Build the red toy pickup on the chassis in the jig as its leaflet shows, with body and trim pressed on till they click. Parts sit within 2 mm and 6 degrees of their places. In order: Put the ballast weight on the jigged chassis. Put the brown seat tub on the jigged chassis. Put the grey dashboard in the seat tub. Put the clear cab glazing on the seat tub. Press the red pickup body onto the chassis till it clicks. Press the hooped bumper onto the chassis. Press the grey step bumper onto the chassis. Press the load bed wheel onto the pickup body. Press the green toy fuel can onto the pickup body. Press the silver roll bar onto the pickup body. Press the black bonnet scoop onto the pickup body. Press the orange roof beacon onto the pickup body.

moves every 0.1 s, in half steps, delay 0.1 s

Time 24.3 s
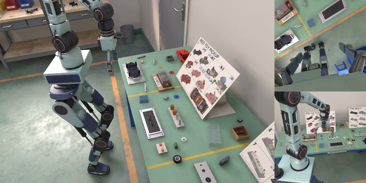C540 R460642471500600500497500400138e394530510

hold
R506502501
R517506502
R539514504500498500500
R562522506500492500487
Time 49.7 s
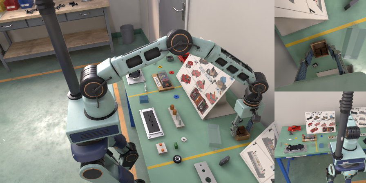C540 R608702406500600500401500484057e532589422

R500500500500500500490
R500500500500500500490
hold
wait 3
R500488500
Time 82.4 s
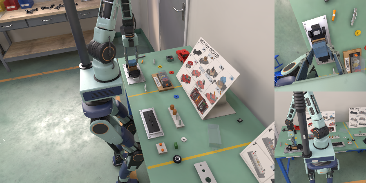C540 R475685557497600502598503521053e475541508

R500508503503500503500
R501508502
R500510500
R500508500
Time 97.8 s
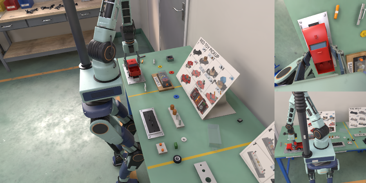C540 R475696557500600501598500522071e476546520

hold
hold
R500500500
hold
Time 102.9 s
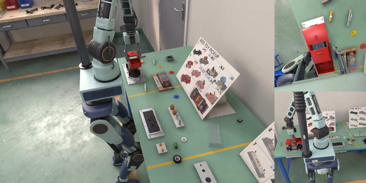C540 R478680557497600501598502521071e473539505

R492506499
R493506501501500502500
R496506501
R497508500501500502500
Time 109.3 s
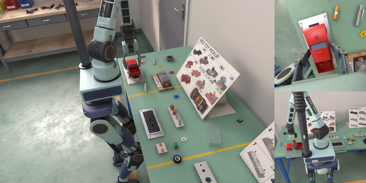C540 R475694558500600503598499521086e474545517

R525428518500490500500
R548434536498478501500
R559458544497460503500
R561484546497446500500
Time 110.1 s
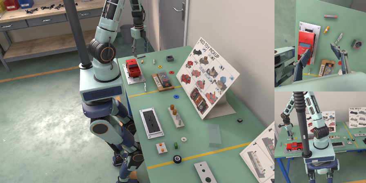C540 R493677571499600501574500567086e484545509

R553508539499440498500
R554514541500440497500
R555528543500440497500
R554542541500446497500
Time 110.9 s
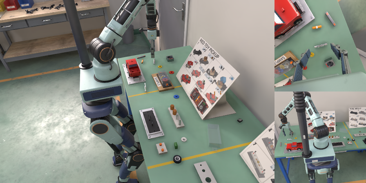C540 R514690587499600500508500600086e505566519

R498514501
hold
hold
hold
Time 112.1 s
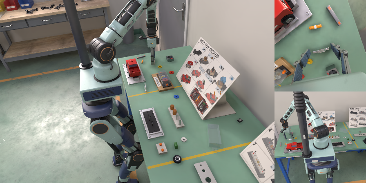C540 R513703587500600500510500600086e507572524

hold
hold
R500498500500500500460
R500498500500500500460
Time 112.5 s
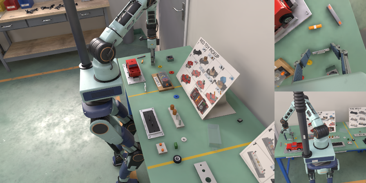C540 R513704587500600500510500600086e507573524

R500500500500500500460
R500500500500500500460
R500500500500500500490
R500500500500500500490
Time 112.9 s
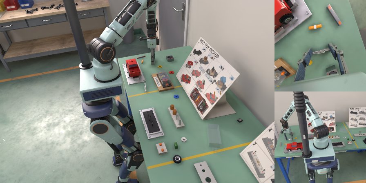C540 R513704587500600500510500600069e507573524

R500500500500500500490
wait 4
R500490500
R500474500
R500448500
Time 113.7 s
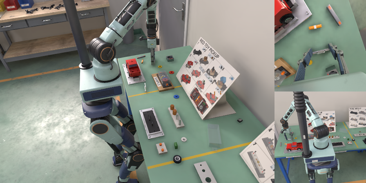C540 R513703587500600500510500600069e507572524

R496428501500502500500
R479412499500514500500
R462406498500530500500
R451426496498546501500
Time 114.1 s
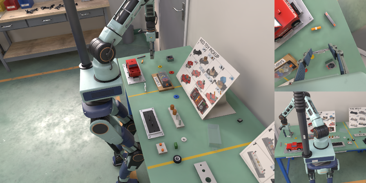C540 R511689587500600501514499599069e503563519

R443454497498558501500
R439474498498562501500
R435484496500562500500
R432492496500564500500
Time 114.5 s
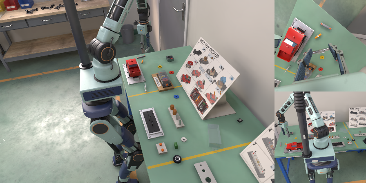C540 R499676586500600501552499585069e491553517

R433498498500564500500
R435500496500564500500
R431504494501562502500
R421522495501552502500
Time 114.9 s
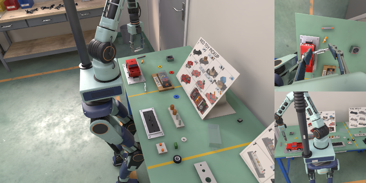C540 R484676585501600500587499550069e480548519

R419542496500540500500
R449562498500522500500
R483570498
R500556500
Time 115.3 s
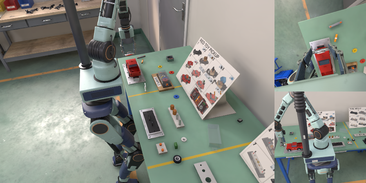C540 R469684584501600500598499522069e472549525

R500534500
R500516500
R502504499
hold
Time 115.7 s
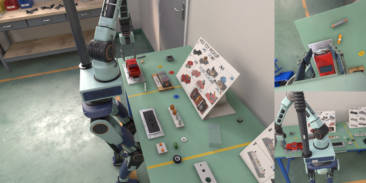C540 R469693584500600501598500522069e473553530

hold
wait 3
R499502498
R502504496
R502506493500502500500
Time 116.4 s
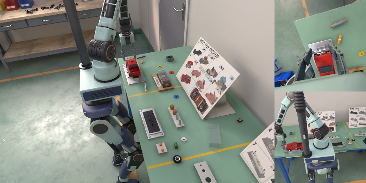C540 R469693584500600501598500522069e473553530

R504506492
R502506493
R502508496
R502510496
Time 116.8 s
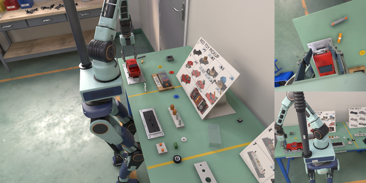C540 R469694582500600501598500521069e474553530

R502510499
R500510500
R500510500
R500510500
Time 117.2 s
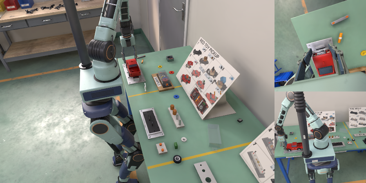C540 R469697582500600501598500521069e474554532

R500514500
R500518500
R500524500
R501502502500500500500
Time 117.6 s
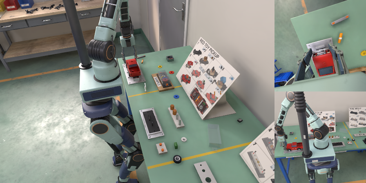C540 R469697582501600501598499521069e474555532

R500490500
hold
hold
hold
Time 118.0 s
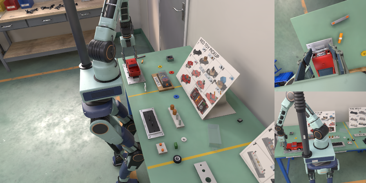C540 R470697582500600501598499521069e474555532

hold
R499500498500500500510
hold
hold
hold
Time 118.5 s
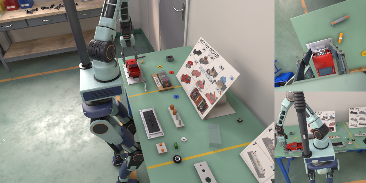C540 R469697582500600501598499521079e474554532

hold
hold
R500488500
R500474500498500501500
R500452500
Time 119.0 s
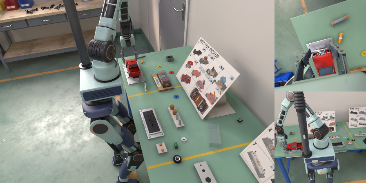C540 R469695582500600501598499521079e474553530

R504434502
R519424520500498500500
R541430544498494501503
R563456567498490501500
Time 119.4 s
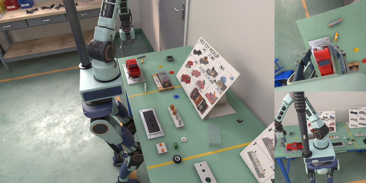C540 R471682584500600501598500521079e473548523

R576488580498484501504
R576524580497482500500
R565552571499484498500
R544568547502490499500
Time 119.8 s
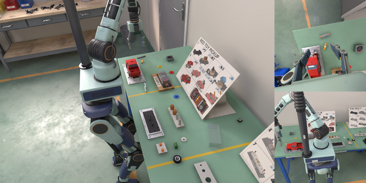C540 R487680602499600499594501533086e484561533

R523570522
R508554509
R501534504
R500516500
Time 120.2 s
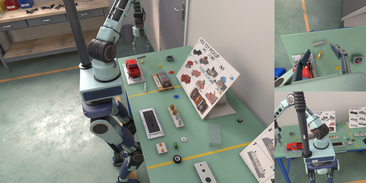C540 R492692607499600499593501536086e487568538

hold
hold
R500500500
hold
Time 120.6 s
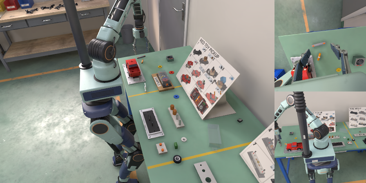C540 R492694607500600500593500536086e487569539

hold
R498510501
R497520500
R493534498
R492542496
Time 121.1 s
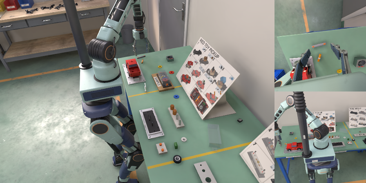C540 R491697607500600500594500535086e487570539

R493536498
R497524500
R500512500
hold
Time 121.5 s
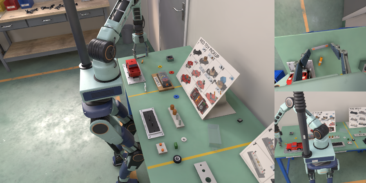C540 R490704606500600499593501535086e487574542

hold
R500498500500502500460
R500500500500502500460
R500500500500500500460
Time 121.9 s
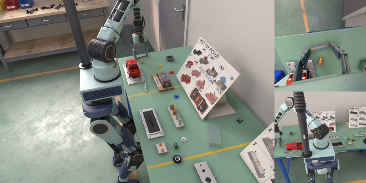C540 R490704606500600500594501535081e487574542

R500500500500500500460
R500500500500500500490
R500500500500500500490
R500500500500500500490
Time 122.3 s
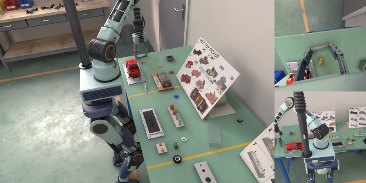C540 R490704606500600500594501535069e487574542

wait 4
R500490500
R500478500
R500462500
R500446500
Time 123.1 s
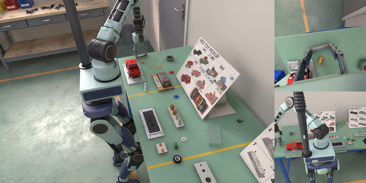C540 R490702606500600500594500535069e487572541

R500424500
R500414500
R500420500
R500436500
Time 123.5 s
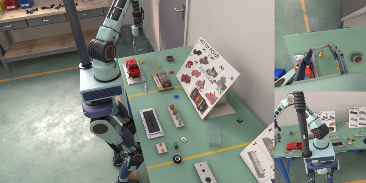C540 R490686606500600500594500535069e485564536

R500458500
R501474502
R501488502
hold
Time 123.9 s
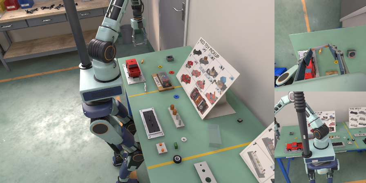C540 R490675606500600500594500535069e484559532

hold
hold
B499498500
B498494500
B496489500
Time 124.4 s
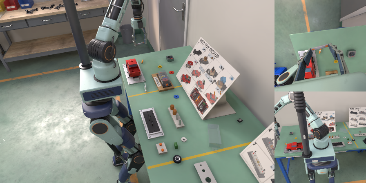C540 R490675606500600499594501535069e484559532

B495484500
B494480500
B492476500
B491473500
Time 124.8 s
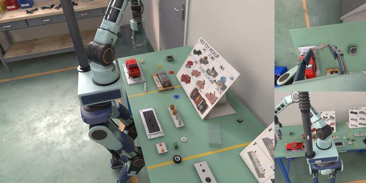C540 R489675598500600499594501535069e483559525

B490470500
B489468500
B488466500
B488465500
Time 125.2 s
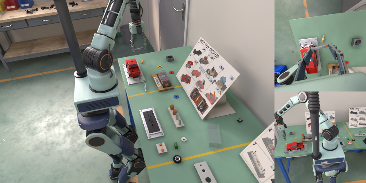C540 R488675584500600499594501535069e481559511

B488463500
B488463500
B488464500
B488465500
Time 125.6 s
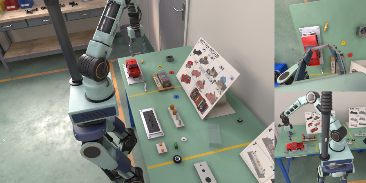C540 R486675566500600500594500535069e479559494

B488465500
B489467500
B490470500
B491473500
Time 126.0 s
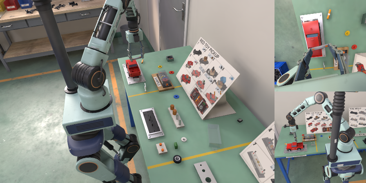C540 R484675551500600500594500535069e477559478

B492476500
B494480500
B495485500
B496489500
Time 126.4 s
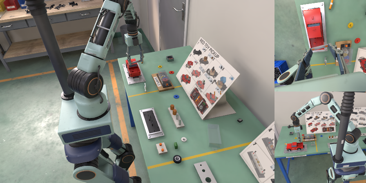C540 R483675540500600500594500535069e476559467

B497493500
hold
hold
hold
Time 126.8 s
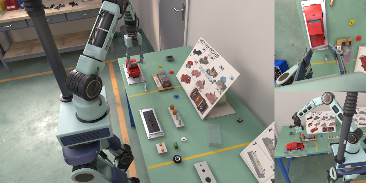C540 R482675538500600500594500535069e475559463

hold
hold
R500492500
R500480497
R500464490500502500500
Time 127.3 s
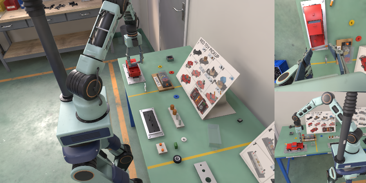C540 R482675538500600500594501535069e475559463

R498460478500508500500
R496492460500518500500
R495532447500524500500
R498568463500518500500
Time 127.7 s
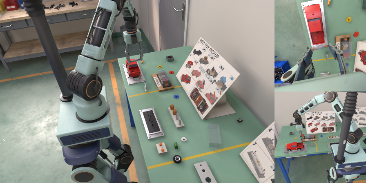C540 R482669533500600500596500528069e473554458

R499584483
R499580496
R500562500
R500540500
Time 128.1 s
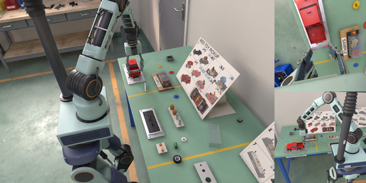C540 R481686528500600499598500521069e475558462

R500524500
R500512500
hold
hold
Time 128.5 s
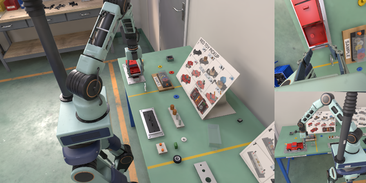C540 R481692528500600500598500520069e476561465

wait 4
R500502500
R498504504
R498506507
R498506507500498500500
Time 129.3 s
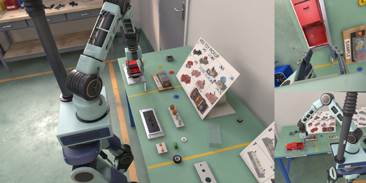C540 R481693528500600500598500521069e476561465

R498508507
R498508507
R500508503
R500508500
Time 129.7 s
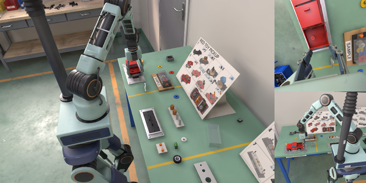C540 R481694529500600500598500521069e476563467

R500510500
R500512500
R500510500
R500510500
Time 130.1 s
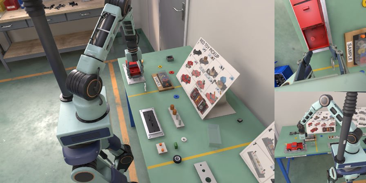C540 R481696530500600500598500521069e476564468

R500514500
R500518500
R500522500
R500526500
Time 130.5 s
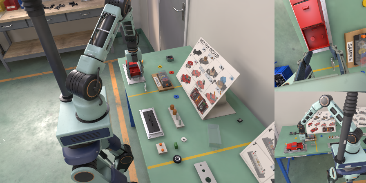C540 R481697529500600500598500521069e476564468

R501502502
hold
hold
hold
